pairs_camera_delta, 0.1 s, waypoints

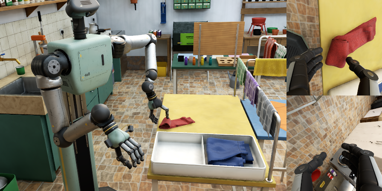R -40 263 1079, 56 82 -9, 58 -47 -67, 40, tips 0 -30 145, 23 28 147, 0 28 147, -23 28 147. L 119 149 1797, 39 87 29, 90 -31 -30, 62, tips 0 41 145, 23 -39 147, 0 -39 147, -23 -39 146. Base. Camera 869, -4 -93 -37

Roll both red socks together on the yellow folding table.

R: position x=+0 y=+0 z=+0 rotation rx=+0.1 ry=+0.0 rz=-0.1 grip=-1 thumb thumb_x=+0 thumb_y=+0 thumb_z=+0 index index_x=+0 index_y=+0 index_z=+0 middle middle_x=+0 middle_y=+0 middle_z=+0 ring ring_x=+0 ring_y=+0 ring_z=+0 | L: position x=-2 y=+13 z=+8 rotation rx=-0.4 ry=+2.5 rz=-0.7 grip=+1 thumb thumb_x=+0 thumb_y=-1 thumb_z=+0 index index_x=+0 index_y=+0 index_z=+0 middle middle_x=+0 middle_y=+0 middle_z=+0 ring ring_x=+0 ring_y=+0 ring_z=+0 | base forward=+0 left=+0 turn_left=+0.0
